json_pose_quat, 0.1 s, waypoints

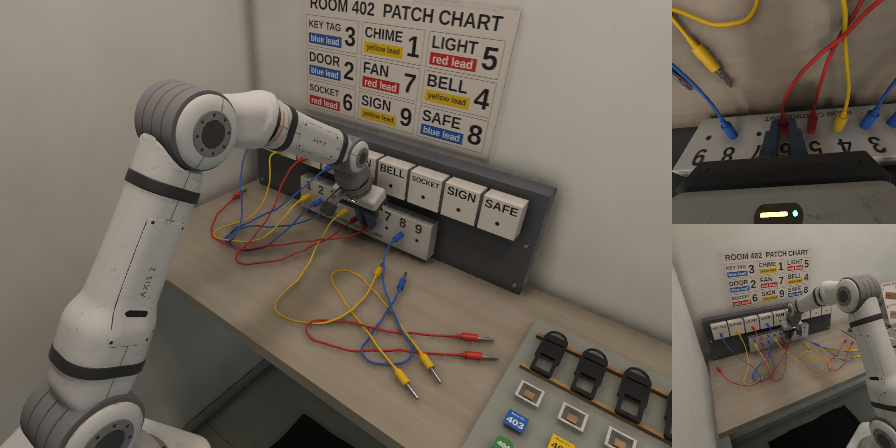R 675 -233 64, 39 -15 -91, 37 93 0, 12. Camera -184 -403 608, 81 23 -53, 29 -96 2
{"arm": {"position": [0.675, -0.233, 0.064], "rotation": [0.212, 0.184, 0.959, -0.040], "gripper": 0.012}}

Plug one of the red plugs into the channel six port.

{"arm": {"position": [0.675, -0.233, 0.063], "rotation": [0.216, 0.185, 0.958, -0.043], "gripper": 0.026}}
